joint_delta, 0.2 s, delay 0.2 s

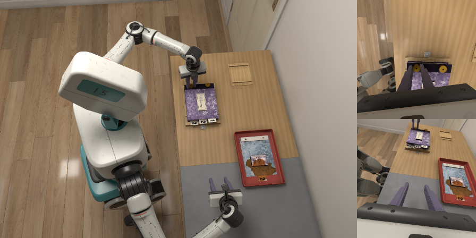R joints 0 62 14 112 -78 88 -53, 397 -301 908, 19 64 -74, 96 -29 0, 54. L joints 86 45 -86 96 -93 91 134, 489 225 865, 0 0 -100, 99 -12 0, 25. Torso joints 312. Base. Camera 108 -504 2193, 17 39 -91, 93 -37 1

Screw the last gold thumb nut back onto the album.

R498498499499498499498500 L502501494499502494001476 T502 B500500500
